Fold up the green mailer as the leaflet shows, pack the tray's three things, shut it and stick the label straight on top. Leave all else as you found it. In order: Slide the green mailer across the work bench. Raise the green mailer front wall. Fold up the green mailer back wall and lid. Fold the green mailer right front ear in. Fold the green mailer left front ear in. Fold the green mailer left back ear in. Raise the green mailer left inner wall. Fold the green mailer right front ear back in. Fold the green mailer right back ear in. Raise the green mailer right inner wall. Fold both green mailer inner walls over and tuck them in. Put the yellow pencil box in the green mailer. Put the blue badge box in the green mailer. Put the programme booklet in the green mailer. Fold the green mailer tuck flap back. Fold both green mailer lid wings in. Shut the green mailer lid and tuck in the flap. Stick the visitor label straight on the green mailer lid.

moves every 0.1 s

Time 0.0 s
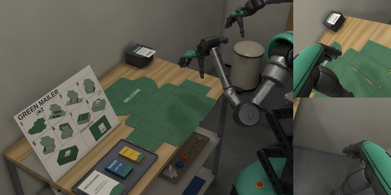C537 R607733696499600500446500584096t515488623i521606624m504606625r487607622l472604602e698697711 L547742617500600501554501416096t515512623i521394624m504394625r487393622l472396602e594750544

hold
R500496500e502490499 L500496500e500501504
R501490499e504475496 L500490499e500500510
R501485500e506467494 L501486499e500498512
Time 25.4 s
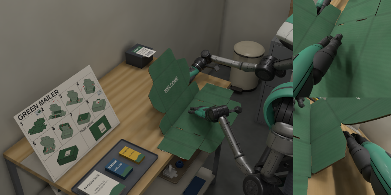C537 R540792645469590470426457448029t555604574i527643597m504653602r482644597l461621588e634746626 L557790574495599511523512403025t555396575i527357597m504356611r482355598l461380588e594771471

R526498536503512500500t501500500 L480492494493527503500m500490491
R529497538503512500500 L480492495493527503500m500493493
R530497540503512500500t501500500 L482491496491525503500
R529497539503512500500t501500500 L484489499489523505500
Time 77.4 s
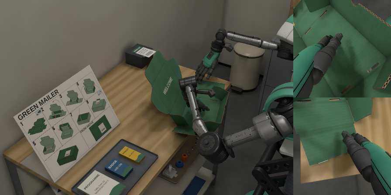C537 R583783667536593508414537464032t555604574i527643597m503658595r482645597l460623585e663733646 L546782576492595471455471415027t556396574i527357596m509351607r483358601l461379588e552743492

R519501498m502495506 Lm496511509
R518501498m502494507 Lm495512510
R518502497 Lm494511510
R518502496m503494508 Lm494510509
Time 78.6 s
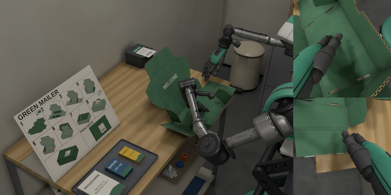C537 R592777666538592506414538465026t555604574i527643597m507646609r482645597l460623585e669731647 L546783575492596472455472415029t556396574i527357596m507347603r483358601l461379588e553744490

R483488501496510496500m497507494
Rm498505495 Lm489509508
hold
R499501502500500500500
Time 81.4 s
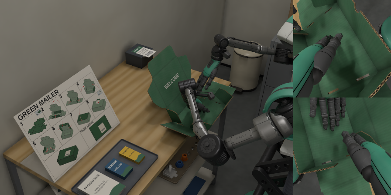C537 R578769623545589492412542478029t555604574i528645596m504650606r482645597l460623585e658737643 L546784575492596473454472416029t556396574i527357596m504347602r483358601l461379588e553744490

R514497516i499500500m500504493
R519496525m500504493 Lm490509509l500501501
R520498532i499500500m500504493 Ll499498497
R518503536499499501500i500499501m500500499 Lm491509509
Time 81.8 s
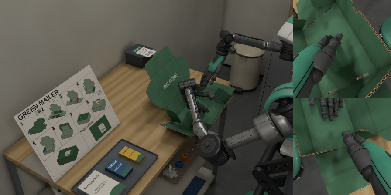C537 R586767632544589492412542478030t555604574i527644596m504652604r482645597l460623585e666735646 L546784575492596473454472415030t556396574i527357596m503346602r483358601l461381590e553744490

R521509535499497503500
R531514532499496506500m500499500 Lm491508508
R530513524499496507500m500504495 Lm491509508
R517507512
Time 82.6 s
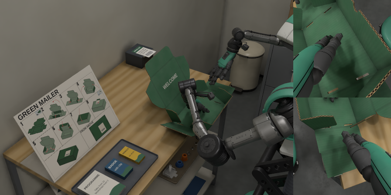C537 R598772645537593493410534472029t555604574i527643597m504651606r482645597l460623585e683730647 L546784575492596473454472415030t556396574i527357596m504346600r483357601l461380588e553744490

R499501502m500503496
R499502503 Lm493510510r499497496
Lm493509509r499497495
Lr499497495
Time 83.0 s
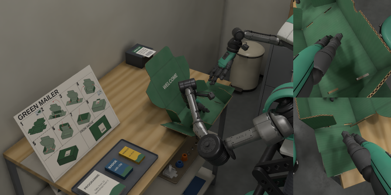C537 R598772645537593493410534473028t555604574i527643597m504650606r482645597l460623585e683730647 L546784575492596473455472415030t556396574i527357596m504346600r482357600l461380588e553744490

Lr499497494
Lr499497496
Lm493509510r500498497
Re498507497 Lr500499499
R498501501e495516493 Lm493511511
Re493523490 Lr500499499
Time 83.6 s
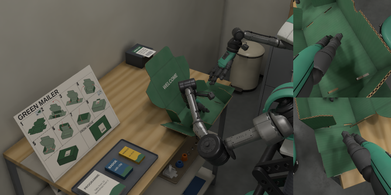C537 R598772645537593493410534473028t555604574i527643597m504650606r482645597l460623585e682733646 L546784575492596473455472415030t556396574i527357596m504346601r482356599l461380588e553744490

Re491525488 Lm493511511r500499498
Re491522488
R499501501
Lm493511511r500500499
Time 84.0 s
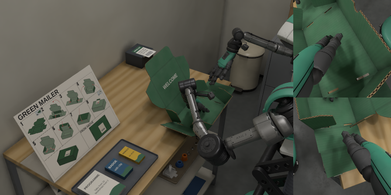C537 R598772645537593493410534473028t555604574i527643597m504650606r482645597l460623585e679742641 L546784575492596473455472415030t556396574i527357596m504346601r483358602l461380588e553744490

hold
Lr500498498
Lr500497496
R503502501499500501500
R513506499499502507500e531494498 Lr500497496
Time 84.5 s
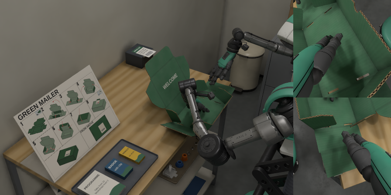C537 R598772645537593492410533473028t555604574i527643597m504650606r482645597l460623585e680741641 L546784575492596473455472415030t556396574i527357596m504346602r483358601l461379588e553744490

R523510497498505512500
R528510495498506513500e556494485 Lr500497497
R528511494498505514500e550509470 Lr499497496
R528513493498505515500e543527453 Lm493511511
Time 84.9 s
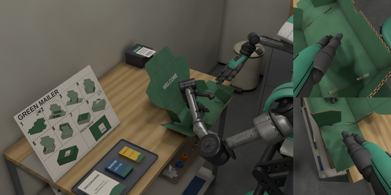C537 R608776643517598488403514479028t555604574i527643597m504650606r482645597l460623585e702741635 L546784575492596473455472415030t556396574i527357596m504346602r483356599l461379588e553744490

R531515494498506515500e538534440 Lr499498497
R533520492499507517500e536531429 Lr500500499
R535527489501508520500e535523416 Lm493511510
R535534486503508521500e528515408
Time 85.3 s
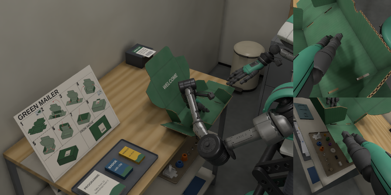C537 R619782640493599487401491487028t555604574i527643597m504650606r482645597l460623585e718753605 L546784575492596473455472415030t556396574i527357596m505346602r482355597l461379588e553744490

R531539483505508521500 Lm493511510
R523541482506509519500 Lm493511511
R514540484505509515500e501497443
R503534490504507509500e503494473
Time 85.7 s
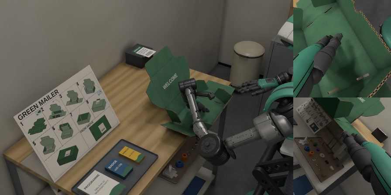C537 R631799633461592498408461499028t555604574i527643597m504650606r482645597l460623585e722754572 L546784575492596473455472415030t556396574i527357596m504346601r482356597l461379588e553744490

R492526496502506503500e501498495 Lm493512511
R483516502500504500500
R476507508
R476497509
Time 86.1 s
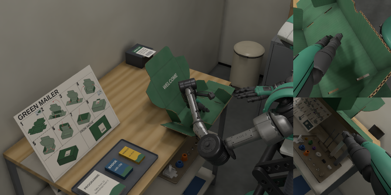C537 R627807632458591502409458504028t555604574i527643597m504650606r482645597l460623585e720756573 L546784575492596473455472415029t556396574i527357596m504347602r482356597l461379588e553744490

R481487506500499500500 Lm493512511
R487477503500497500500 Lm493512512
R492470502500494500500r500500501
R493466501500492500500r500500501
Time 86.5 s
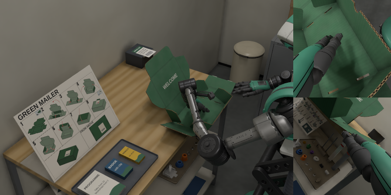C537 R620800634458591501409458502028t555604574i527643598m504650606r482645597l460623585e720757579 L546784575492596473455472415030t556396574i527357596m504347602r482356597l461379588e553744490

R492465499500492500500r500500501
R489467496500492500500i500501499m500504494
R486469492500491500500m500505493r500501498
R484472488499491500500m500506492r500500499
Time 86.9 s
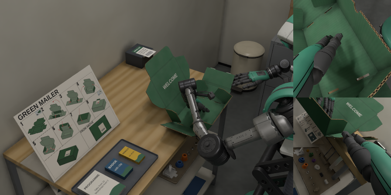C537 R616784632459591496410458489028t555604574i527644597m504649608r482645598l460623585e721755588 L546784575492596473455472415029t556396574i527357596m504347602r482356597l461379588e553744490

R482475484499490500500m501506491
R479481481500490501500m501506491r500499500
R477486479500490501500m502506491r500499500 Lm493512511
R477492479499491500500m502505491r500499500
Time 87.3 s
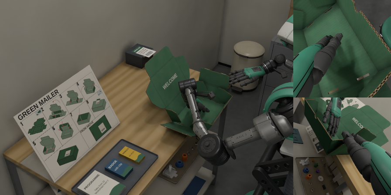C537 R609776625459591490412458478029t555604574i527643597m503651605r483641602l460623585e719755596 L546784575492596473455472415029t556396574i527357596m504347602r482356597l461379588e553744490

R480496481499493500500i499500499r500504494 Ll500501501
R486498487500495500500i497500499 Ll499498497
Ri497501498m503502495
R503501508i496501498
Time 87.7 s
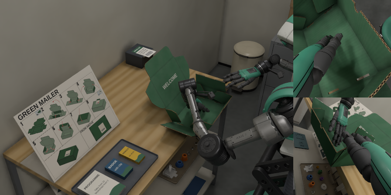C537 R603774617461591487414458469030t555604574i528642598m503655598r483642602l460623585e716756601 L546784575492596473455472415029t556396574i527357596m504347602r482356597l460380589e553744490

R513503522499501500500i497502498
R522509532499503500500i496502498m503500500
R528517535500505499500i496502498m504500502 Ll500498497
R532519533501502497500i496500500m504499503
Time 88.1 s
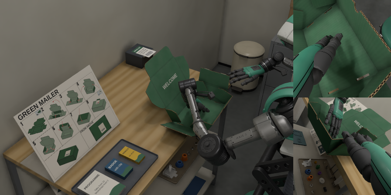C537 R611777628460591488414458473032t555604574i526645595m505656596r483642602l460623585e718755598 L546784575492596473455472415029t556396574i527357596m504347602r482356597l460379588e553744490

R536515528502494495500i499499501m502499503 Lm493511511
R537507519502485494500i502499502m499498504
R533497509502479493500i502499502m498498504
R522493503502482494500
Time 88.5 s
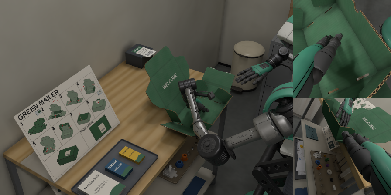C537 R626780636468594484417465457031t555604574i526644596m506654600r483642602l460623585e721751603 L546784575492596473455472415030t556396574i527357596m504346602r482356597l461380589e553744490

R510496501i501499501
R502499500500497498500
hold
Lm493512512
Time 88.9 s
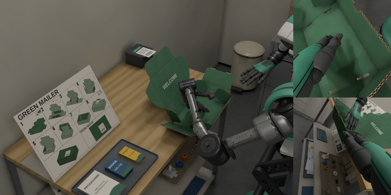C537 R629779636473595483420468449030t555604574i527643597m505653602r483642601l460623585e722749606 L546784575492596473455472415030t556396574i527357596m504346602r482356597l461380589e553744490

Rt503498501i500499502r500501499
Rt519481511i498491510m499494506l500499501
Rt522453530i496478520m499483515r501495504l502497504 Lm493511511
Rt501425544i495468523m499467520r503480515l505493508 Lm493511510
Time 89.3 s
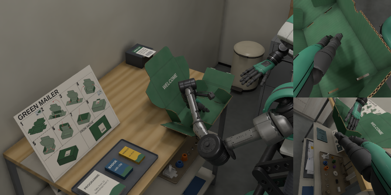C537 R629779636473595483420468449035t566595580i526638603m504650605r483642601l460623585e722749606 L546784575492596473455472415030t556396574i527357596m504346602r482356597l461380589e553744490

Rt457409540i496477515m500466515r504474517l509487513
R499501502t445427523i498484508m500471509r503477512l509485513
Rt456461506i499492503 Lm493512511
Rt481480497i500495502l503493505
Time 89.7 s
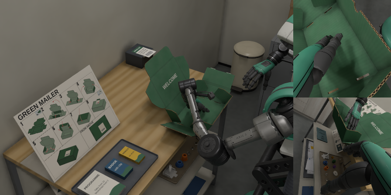C537 R629779636473595483420468449096t526496626i521608623m504609625r487612621l470607600e722749606 L546784575492596473455472415030t556396574i527357596m504346601r482356597l461380589e553744490

Rt490491497m500497500r500495501
Rt493495498m500499500l501499501
hold
Rr500499500
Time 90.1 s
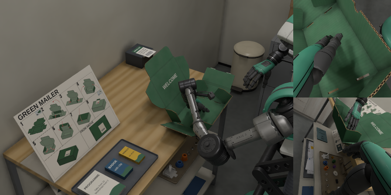C537 R629779636473595483420468449096t515488623i521606624m504607625r487607622l472604602e722749606 L546784575492596473455472415029t556396574i527357596m504347602r482356597l461380589e553744490

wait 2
Lm493512512
hold
Rt500502501i500498501m500499500r500499500
R500497505499498501500t500509501i500491501m500495500r500495500l500497502 L500505500
R501492511499496502500i500491501m500494500r500495500l500496502 L502498503
R502489516498494502500t500513500i500488500m500490500r500491500l501493504 L502487504
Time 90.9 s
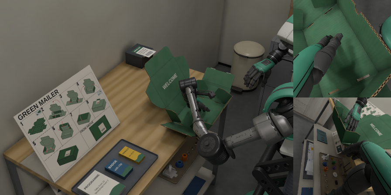C537 R630777638472594481422466447090t515495624i521598625m504603625r487603622l472602604e721749608 L546782576492596471455471416028t556396574i527357596m503349605r482356597l461380589e552744491

R503488517497493502500t500512500i500488500m500488500r500489500l501492504 L500475502m495510509
R504487516497492502500t500514500i500487500m500488500r500489500 L498465493499499501500m497504503
R505486514498492502500t500514500i500487500m500488500r500489500l500492503 L496459481505500498500m505492492
R505486514498493502500t500513500i500488500m500488500r500489500l500489502 L493458468510502496500m506489489
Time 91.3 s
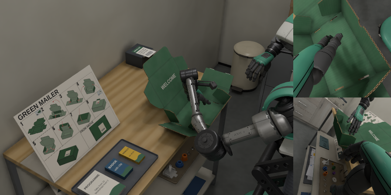C537 R631772645471592474429462440060t515511624i521583625m504588625r487590622l473593608e717747616 L546769573492596472455471415025t556396574i527357596m498357612r482356597l461380589e550740490

R504487514498493502500t500512500i500488500m500488500r500489500l500490501 L491459460513503495500m506491492
R502491511499495501500t500510500i500488500m500488500r500488500l500488500 L492471467511502496500m503495495
R501496505t500508500i500495500m500488500r500488500l500488500 L496487484
R501499502500499500500t500501500i500496500m500495500r500489500l500488500
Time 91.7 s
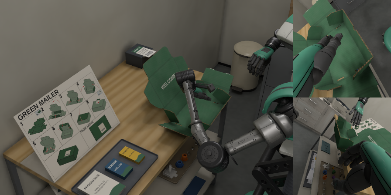C537 R632768649472591471435459436035t515523624i521570625m504575625r487577622l473580609e715745621 L543757562495599486452486413029t556396574i527357596m504347603r482356597l461380588e550738475

Rt500501500i500498500m500495500r500494500l500495500
Rt500499500i500499500m500499500r500496500l500496500 L500500500500500499500
Rt501508498i500496499m500497499
Rt500501500i500499500m500498500
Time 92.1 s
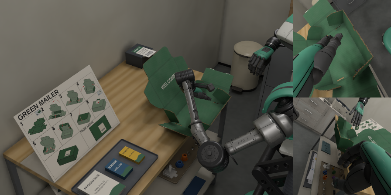C537 R633768649472591470435459436028t515525624i521567625m504569625r487568622l472570609e715744621 L543757562496599486452486413030t556396574i527357596m504346602r482356597l461380588e550738475

R500500498t500505499i500497499
R500500497t500496501i500501500m500500501
Rt500502500i500499500m500499500
Rt501509498i500496499m500497499
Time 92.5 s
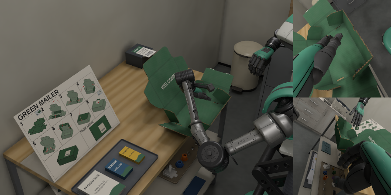C537 R632768648472591471435459436026t515527624i521566625m504568626r487567622l472570609e715745621 L543757562496599486452486413030t556396574i527357596m504346602r482356597l461380588e550738475

Rt500499501i500502501m499500500r500501500l500501500
Rt500497501i500502501m500501500
Lt505504502i499502504m500501501
Ri500501500 Lt521524515i498509511m500509508r501503504l500501500
